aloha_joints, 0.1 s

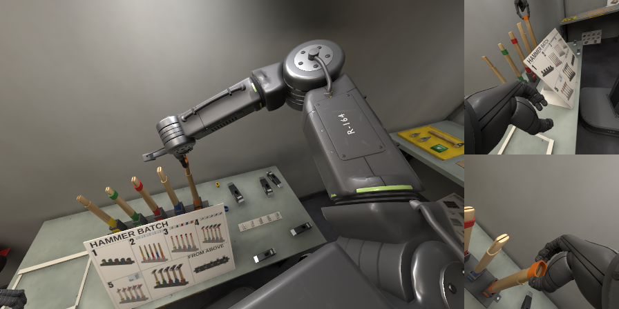R joints 116 21 -119 109 67 -67 96, 531 -38 377, 1 -4 -100, 100 -4 1, 28, tips 12 16 104, 19 54 105, 5 58 105, -8 36 47, -18 35 43. L joints 16 90 -44 87 136 -67 -70, 341 443 236, -34 -18 -92, -57 82 4, 23, tips 13 -21 105, 20 -58 105, 5 -57 105, -8 -34 55, -18 -33 49. Torso joints 808. Base. Head -25 44. Camera 128 -33 762, 65 -31 -70, -43 -90 0
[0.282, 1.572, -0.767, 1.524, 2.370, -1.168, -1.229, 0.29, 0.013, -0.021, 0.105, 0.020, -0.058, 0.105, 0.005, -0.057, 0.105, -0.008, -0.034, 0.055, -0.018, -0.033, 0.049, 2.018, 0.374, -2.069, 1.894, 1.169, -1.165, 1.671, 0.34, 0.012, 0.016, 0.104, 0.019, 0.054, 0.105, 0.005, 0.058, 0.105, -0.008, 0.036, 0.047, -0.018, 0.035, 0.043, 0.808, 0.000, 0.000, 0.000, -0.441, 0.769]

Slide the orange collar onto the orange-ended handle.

[0.282, 1.572, -0.767, 1.524, 2.370, -1.167, -1.229, 0.29, 0.013, -0.022, 0.105, 0.020, -0.058, 0.105, 0.005, -0.057, 0.105, -0.008, -0.034, 0.055, -0.018, -0.033, 0.049, 2.003, 0.374, -2.076, 1.894, 1.149, -1.160, 1.682, 0.16, 0.013, 0.031, 0.101, 0.019, 0.050, 0.104, 0.005, 0.048, 0.102, -0.008, 0.036, 0.046, -0.018, 0.035, 0.043, 0.808, 0.000, 0.000, 0.000, -0.440, 0.769]
